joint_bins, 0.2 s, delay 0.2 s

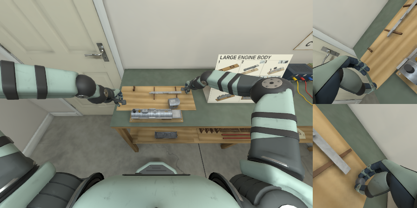R joints 105 30 49 78 36 10 -40, 641 -222 876, 0 0 -100, 100 0 0, 14, tips 13 24 104, 20 50 105, 5 52 105, -8 34 51. L joints 146 32 29 130 40 15 -8, 468 202 984, -1 1 -100, -100 -1 1, 30, tips 12 -18 105, 20 -61 105, 5 -60 105, -8 -34 55. Torso joints 731. Base. Head 0 55. Camera 127 0 1453, 57 0 -82, 0 -100 0

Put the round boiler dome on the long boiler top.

132 129 128 130 131 127 129 0 128 129 128 128 128 128 128 128 128 128 128 128 128 128 128 128 128 128 128 97 128 128 128 128 128 128 128 128 128 128 128 128 128 128 128 128 128 128
